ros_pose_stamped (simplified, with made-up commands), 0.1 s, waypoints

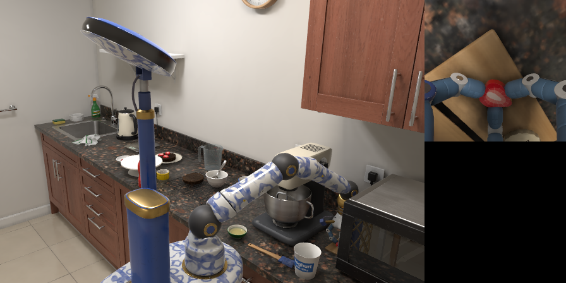R 612 -213 10, -1 1 -100, 89 46 0, 24, tips 0 -21 133, 17 10 132, -17 9 133. Base. Camera -655 -824 871, 64 71 -31, 74 -67 1
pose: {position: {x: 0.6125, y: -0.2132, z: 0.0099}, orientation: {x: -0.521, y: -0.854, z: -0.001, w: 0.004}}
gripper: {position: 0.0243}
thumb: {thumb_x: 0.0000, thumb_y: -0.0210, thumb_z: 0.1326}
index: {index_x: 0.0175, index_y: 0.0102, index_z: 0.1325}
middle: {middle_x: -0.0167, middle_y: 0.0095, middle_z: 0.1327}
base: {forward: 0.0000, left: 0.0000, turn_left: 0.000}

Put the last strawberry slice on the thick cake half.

pose: {position: {x: 0.5909, y: -0.2072, z: 0.0499}, orientation: {x: -0.518, y: -0.855, z: -0.001, w: 0.005}}
gripper: {position: 0.0206}
thumb: {thumb_x: 0.0000, thumb_y: -0.0200, thumb_z: 0.1321}
index: {index_x: 0.0155, index_y: 0.0093, index_z: 0.1325}
middle: {middle_x: -0.0149, middle_y: 0.0086, middle_z: 0.1326}
base: {forward: 0.0000, left: 0.0003, turn_left: 0.000}
